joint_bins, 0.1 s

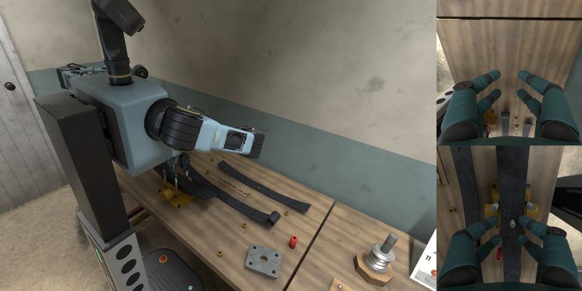R joints 63 16 -96 129 -119 96 112, 218 6 150, 0 0 -100, -100 0 0, 31, tips 19 -25 130, 19 22 130, -19 22 130, -19 -23 130. L joints 106 97 -109 118 -93 88 22, 363 430 235, 0 0 -100, 100 1 0, 28, tips 18 22 131, 19 -22 131, -19 -22 131, -19 22 131. Torso joints 791. Base. Camera -245 -627 740, 64 56 -52, 66 -75 2

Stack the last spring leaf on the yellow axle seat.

132 141 133 128 133 126 115 78 128 127 129 128 132 129 128 132 129 128 125 129 128 128 128 128 128 128 128 65 128 128 128 128 128 128 128 128 128 128 128 128 128 128 128 128
